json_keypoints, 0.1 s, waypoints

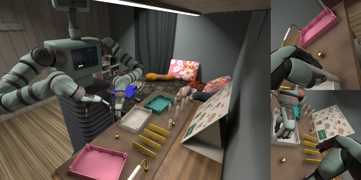R 421 -212 1020, 5 7 -100, 61 78 9, 81, tips 13 -10 103, 18 89 104, 3 90 105. L 390 -55 885, 0 0 -100, -61 80 0, 11, tips 13 -28 105, 18 -52 105, 4 -52 105. Base. Camera 852 -509 1374, -53 72 -44, 81 59 -2
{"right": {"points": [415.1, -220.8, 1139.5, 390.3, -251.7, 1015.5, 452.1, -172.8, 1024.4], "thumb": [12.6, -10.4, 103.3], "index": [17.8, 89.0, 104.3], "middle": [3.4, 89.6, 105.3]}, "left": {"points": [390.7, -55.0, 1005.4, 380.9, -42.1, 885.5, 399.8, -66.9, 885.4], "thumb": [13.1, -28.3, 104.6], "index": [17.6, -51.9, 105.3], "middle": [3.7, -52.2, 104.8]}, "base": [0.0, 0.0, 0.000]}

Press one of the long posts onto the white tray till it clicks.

{"right": {"points": [415.5, -219.0, 1140.1, 390.7, -250.5, 1016.4, 452.8, -171.8, 1024.8]}, "left": {"points": [390.6, -54.9, 1005.7, 384.2, -46.5, 885.8, 396.4, -62.4, 885.7], "thumb": [14.4, -39.2, 101.4], "index": [17.0, -44.6, 103.1], "middle": [3.3, -48.1, 103.0]}, "base": [0.4, -0.9, 0.000]}
